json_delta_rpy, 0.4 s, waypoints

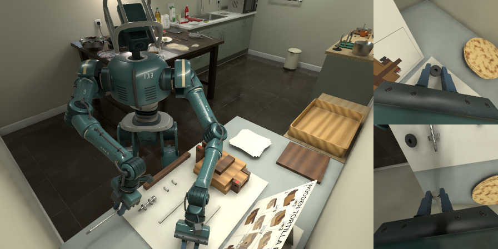R 562 -26 107, 8 -36 -93, 69 69 -21, 21. L 721 217 45, 69 -19 -70, -26 -97 1, 26. Base. Camera 1028 200 824, -81 3 -59, 3 100 1

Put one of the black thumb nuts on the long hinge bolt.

{"right": {"position": {"x": 0.4, "y": -0.4, "z": 1.0}, "rotation": {"roll": -0.1, "pitch": 0.1, "yaw": 0.0}, "grip": 0.15}, "left": {"position": {"x": 0.0, "y": 0.0, "z": 18.0}, "rotation": {"roll": 0.4, "pitch": 0.1, "yaw": -0.4}, "grip": 0.00}, "base": {"forward": -0.2, "left": 0.3, "turn_left": 0.0}}
